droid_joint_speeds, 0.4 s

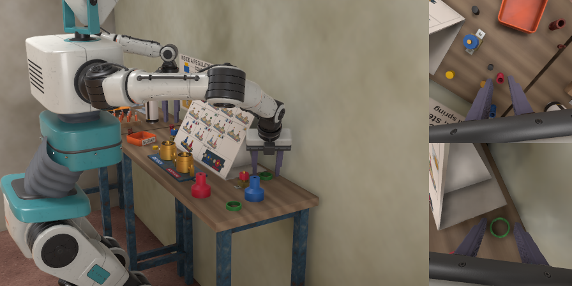R joints 101 54 -123 93 -69 41 -32, 541 -232 22, 24 40 -88, 86 -52 0, 58. L joints 98 56 -107 92 94 -80 78, 491 338 56, 0 0 -100, -69 72 0, 32. Torso joints 254. Base. Camera -354 -1477 629, 47 82 -32, 87 -50 0

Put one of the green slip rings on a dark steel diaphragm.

[-0.01, 0.00, 0.00, 0.00, 0.00, -0.01, 0.00, 0.69, 0.00, 0.00, 0.00, 0.00, 0.00, 0.00, 0.00, 0.75, 0.000, 0.000, 0.000, 0.000]
